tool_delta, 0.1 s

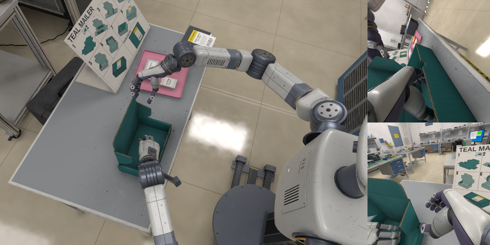R -93 847 518, -23 73 -65, -96 -5 28, 40, tips 15 19 125, 21 74 125, 4 75 125, -12 75 121, -28 77 109. L -82 978 342, -42 89 16, -27 4 -96, 77, tips 11 0 124, 19 -92 125, 4 -92 125, -12 -93 121, -27 -91 109. Base. Camera 994, 6 89 44, 100 -7 0

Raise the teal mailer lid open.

R526495466497481498499t500500500i500500500m500500500r500500500l500499500 L503503511500501500497t504497500i501500500m500500500r500500500l499497499
